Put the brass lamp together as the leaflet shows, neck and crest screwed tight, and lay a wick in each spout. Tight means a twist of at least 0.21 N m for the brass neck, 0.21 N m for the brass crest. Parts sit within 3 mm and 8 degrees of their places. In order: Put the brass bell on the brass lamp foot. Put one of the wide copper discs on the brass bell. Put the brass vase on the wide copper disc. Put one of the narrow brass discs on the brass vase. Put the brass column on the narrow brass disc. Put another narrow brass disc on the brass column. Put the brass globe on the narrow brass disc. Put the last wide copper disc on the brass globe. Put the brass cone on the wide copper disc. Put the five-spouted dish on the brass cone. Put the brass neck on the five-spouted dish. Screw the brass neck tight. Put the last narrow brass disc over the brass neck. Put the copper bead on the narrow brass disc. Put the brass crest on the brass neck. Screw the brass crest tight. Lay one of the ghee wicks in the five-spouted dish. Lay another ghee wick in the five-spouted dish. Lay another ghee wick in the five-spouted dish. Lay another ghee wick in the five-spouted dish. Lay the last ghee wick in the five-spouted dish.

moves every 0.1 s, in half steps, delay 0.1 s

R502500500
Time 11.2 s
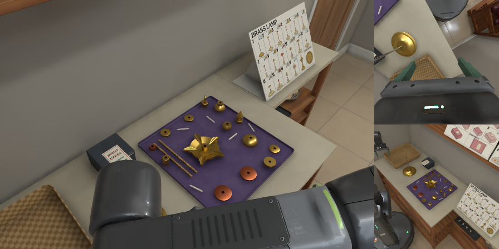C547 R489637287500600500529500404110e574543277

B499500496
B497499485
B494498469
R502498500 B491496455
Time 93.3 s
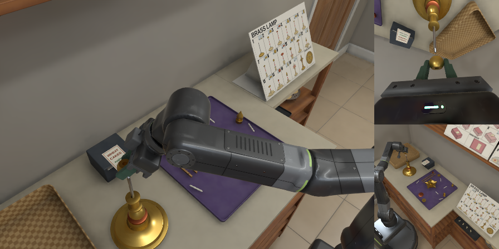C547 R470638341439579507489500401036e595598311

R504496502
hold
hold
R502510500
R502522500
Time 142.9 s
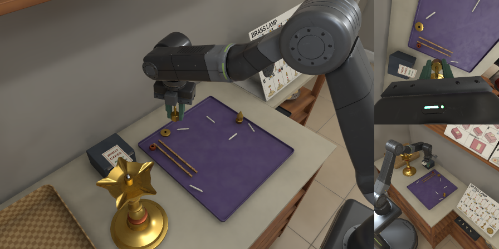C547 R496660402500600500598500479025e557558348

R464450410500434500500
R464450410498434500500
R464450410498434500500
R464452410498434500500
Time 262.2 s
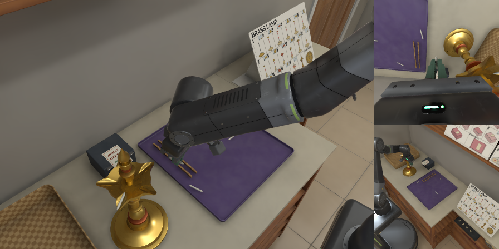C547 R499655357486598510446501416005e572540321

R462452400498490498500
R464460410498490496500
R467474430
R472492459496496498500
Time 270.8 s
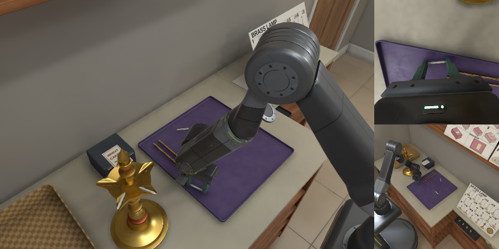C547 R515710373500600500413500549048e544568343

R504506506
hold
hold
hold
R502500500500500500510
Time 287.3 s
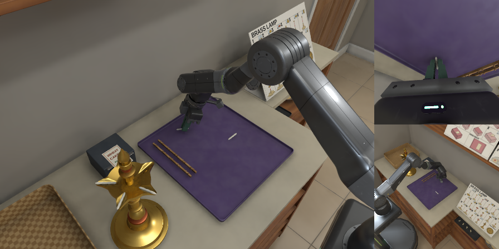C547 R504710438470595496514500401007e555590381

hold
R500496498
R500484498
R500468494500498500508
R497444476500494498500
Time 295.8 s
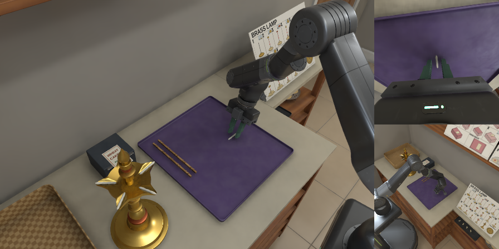C547 R551709430479595479568500427024e577577388

hold
hold
R500500498500500502497
hold
hold
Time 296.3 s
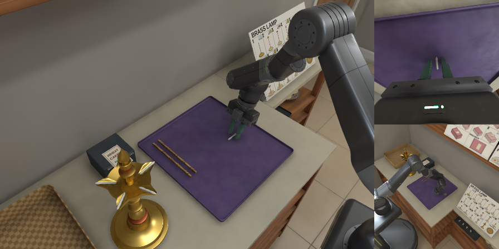C547 R551710430478595480568500427024e576578388

hold
hold
R500500498500500500497
hold
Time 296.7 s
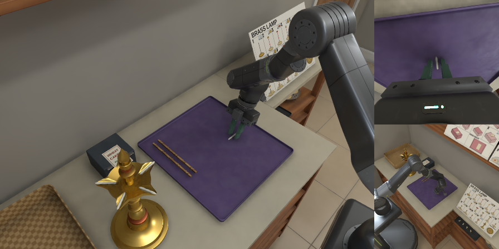C547 R551710430478595479568500427021e577578388

R500500498500500500497
hold
R500500496502500500497
hold
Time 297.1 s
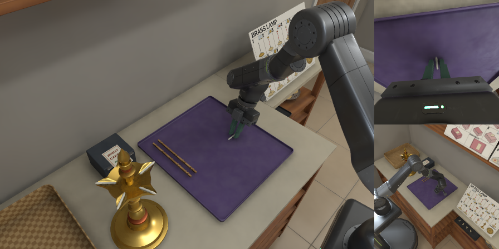C547 R551710430478595479568500427015e577578388

R500500496500500500497
hold
R500500498500500500497
hold
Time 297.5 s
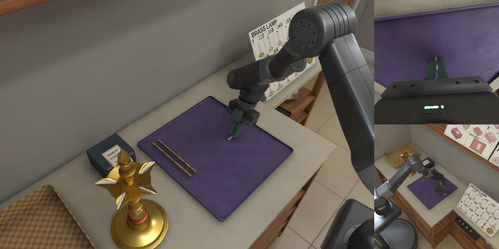C547 R551710430478595480568500427008e576578388

hold
R500492498
R500478498
R490456490500496500508
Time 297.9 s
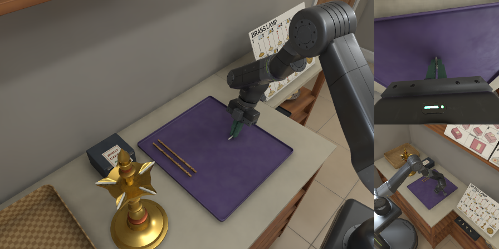C547 R551709430478595480568500427005e577578388

R473438477500490498500
R454430462502482498500
R436430447504474498500
R425436437504468498500
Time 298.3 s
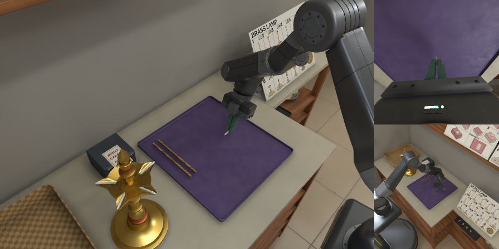C547 R544696424481596479575500434005e575570381

R417440432502464496500
R413442430502464496500
R413440430504464498500
R415442428504464500500
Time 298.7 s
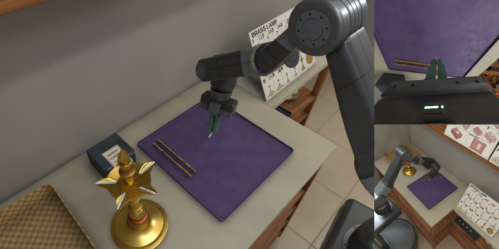C547 R526683410489597477590500455005e567563367

R415442428504464500500
R413442430504464498500
R413442430504464498500
R413442430504464500500
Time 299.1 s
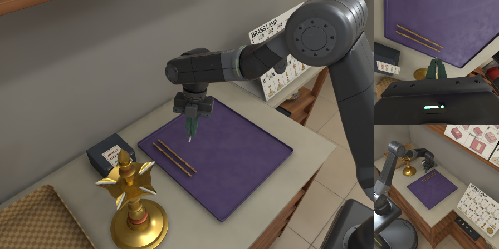C547 R507671396496598479598500481005e561558354

R415442430504464500500
R415442428504464500500
R415442428504464502500
R415442430504464502500
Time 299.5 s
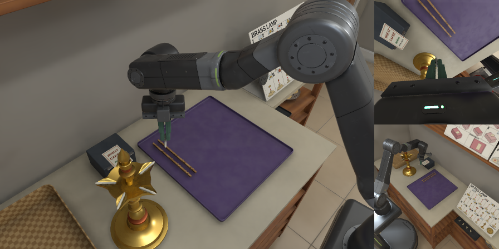C547 R488659381502598482600500508005e554558343

R417444430504464502500
R421448430504466502500
R427454433504468502500
R445468439502474502500
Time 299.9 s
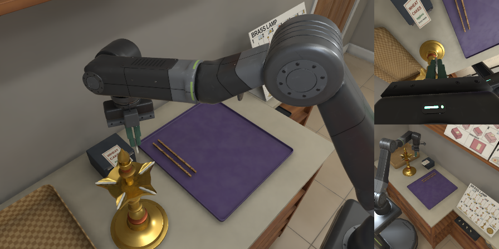C547 R471647366505599486594500533005e547561333

R468488451500482500500
R490504462500490500500
R505518470
R511522480500500502500
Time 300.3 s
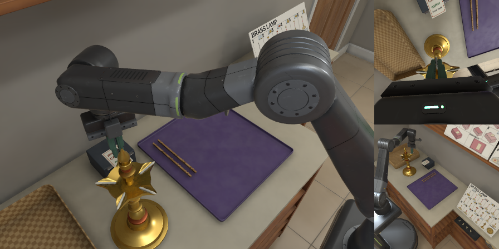C547 R464646356507599488590500544005e543564327

R508520492
R504512500
R504506500
R504500500
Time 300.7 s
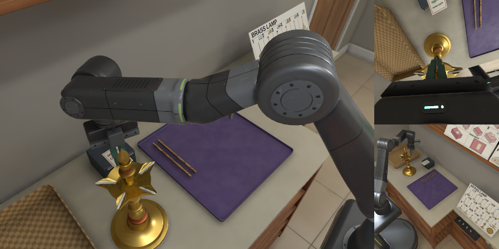C547 R465650354506599487590500544005e543563326

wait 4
R504500502
R506500502
hold
hold
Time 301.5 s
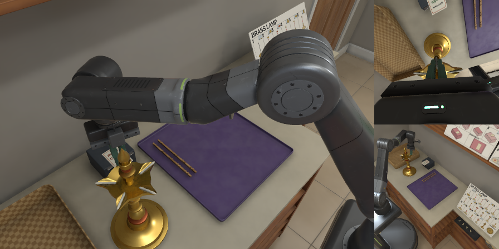C547 R465650354506599487590500544005e543563326

R504500502
R504500502500500500510
hold
hold
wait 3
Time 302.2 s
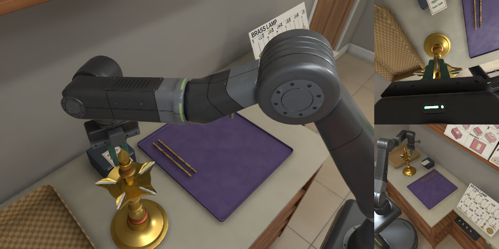C547 R465650354506599487590500544015e543563326

R504498500
R504488500
R504474500
R504460500
R510452504502502500525
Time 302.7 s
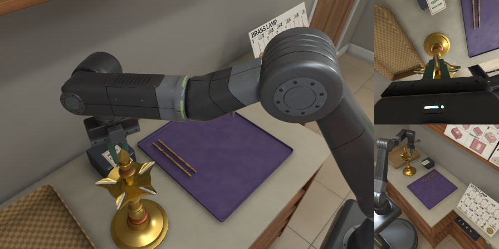C547 R466647354506599487590500544015e544562326

R527456513504508500500
R549464522504512502500
R572474535506518504500
R592482544508522504500
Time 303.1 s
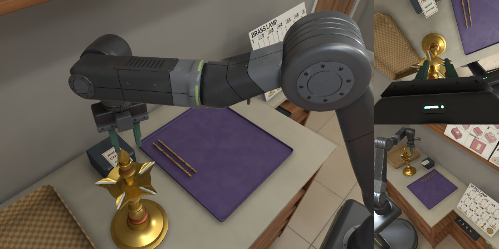C547 R473639358504599490592500538040e550556326

R602486549510526502500
R602488549510526502500
R592490544510524500500
R580490540508520500500
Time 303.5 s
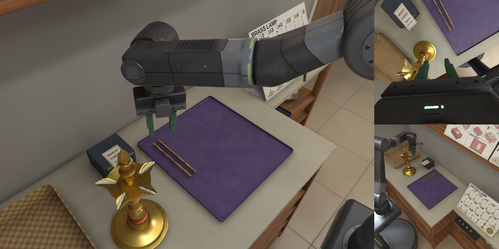C547 R493636368500600496598501520040e566544327

R557494527506514500500
R535496516504510500500
R516498507
hold
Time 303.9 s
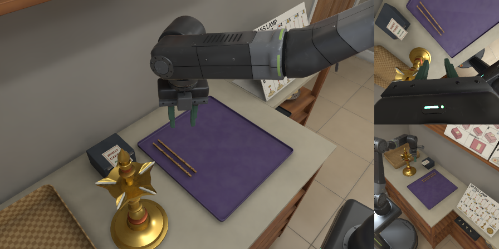C547 R504635373499600500599501510040e575540327

hold
R502498498
hold
hold
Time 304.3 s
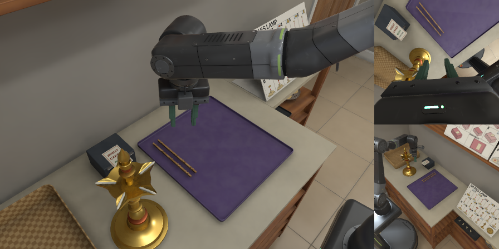C547 R504635373500600500599500510040e575540327

R502498498
hold
R502498498
hold
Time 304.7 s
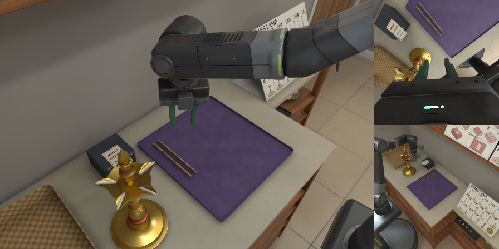C547 R504635373500600500599500510040e575539327

hold
hold
hold
hold
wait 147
done
